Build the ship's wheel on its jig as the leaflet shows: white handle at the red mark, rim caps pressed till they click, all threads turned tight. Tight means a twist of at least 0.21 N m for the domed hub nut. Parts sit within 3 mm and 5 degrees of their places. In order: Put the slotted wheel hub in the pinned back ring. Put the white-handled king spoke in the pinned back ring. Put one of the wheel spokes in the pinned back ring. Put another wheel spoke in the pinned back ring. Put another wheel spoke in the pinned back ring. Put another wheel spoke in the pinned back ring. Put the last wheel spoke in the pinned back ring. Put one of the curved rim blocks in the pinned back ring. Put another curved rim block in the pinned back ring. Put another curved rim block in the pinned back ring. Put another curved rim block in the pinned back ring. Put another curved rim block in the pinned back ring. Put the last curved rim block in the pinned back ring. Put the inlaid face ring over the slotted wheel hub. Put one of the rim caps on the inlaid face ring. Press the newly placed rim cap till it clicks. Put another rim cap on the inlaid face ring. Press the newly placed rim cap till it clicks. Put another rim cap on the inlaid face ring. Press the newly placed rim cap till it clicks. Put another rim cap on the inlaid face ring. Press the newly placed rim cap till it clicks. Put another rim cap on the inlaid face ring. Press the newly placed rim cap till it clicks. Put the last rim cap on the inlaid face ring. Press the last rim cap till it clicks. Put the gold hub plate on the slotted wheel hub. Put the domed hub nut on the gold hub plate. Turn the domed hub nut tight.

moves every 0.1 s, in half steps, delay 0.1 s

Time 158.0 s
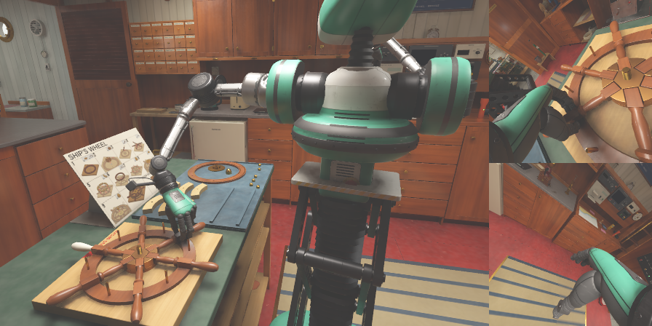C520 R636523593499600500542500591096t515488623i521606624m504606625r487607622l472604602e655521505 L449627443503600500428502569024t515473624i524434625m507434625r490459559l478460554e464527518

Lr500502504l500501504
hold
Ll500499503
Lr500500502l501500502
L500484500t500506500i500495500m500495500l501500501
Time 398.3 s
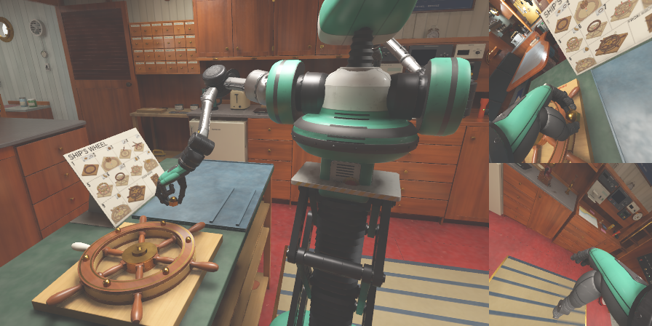C520 R636523593499600500542500591096t515488623i521606624m504606625r487607622l472604602e655521505 L439609463499600501600501508022t515472624i524435625m506435625r490457556l478459551e474521532

L463494379497438501500
L464494383497444501500
L465494390498452499500
L471498403498464499500
L475504420497472501500
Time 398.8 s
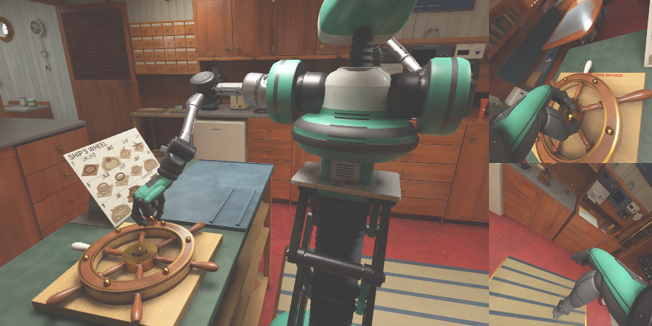C520 R636523593499600500542500591096t515488623i521606624m504606625r487607622l472604602e655521505 L430608432499600501581500559022t515472624i524435625m506435625r490457556l478459551e464526517

L481518443497484501500
L487528467
L494522489
hold
hold
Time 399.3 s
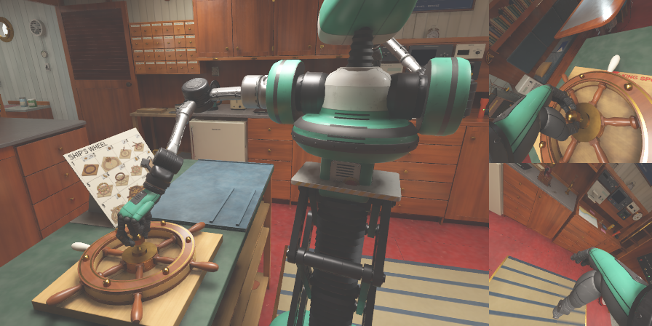C520 R636523593499600500542500591096t515488623i521606624m504606625r487607622l472604602e655521505 L426613418499600500572501569022t515472624i524435625m506435625r490457556l478459551e459530507

hold
hold
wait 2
L500504500501500498500
L497508501
L498508499501500498500
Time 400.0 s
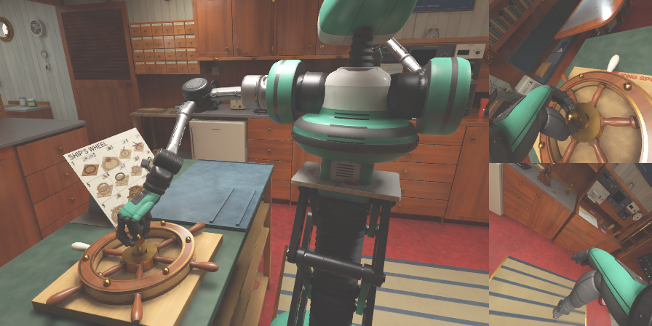C520 R636523593499600500542500591096t515488623i521606624m504606625r487607622l472604602e655521505 L426614418499600500573501569022t515472624i524435625m506435625r490457556l478459551e459530507

L500508500
L500508500
L500508500
L500508500
L502508501
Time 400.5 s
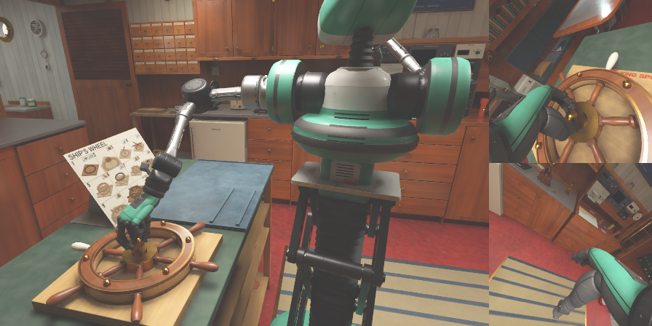C520 R636523593499600500542500591096t515488623i521606624m504606625r487607622l472604602e655521505 L426616419500600500573500569022t515472624i524435625m506435625r490457556l478459551e459531506

L502508501
L501504498500502500500
L500504500500518500500
L500504500501538498500
L500504500503560499500
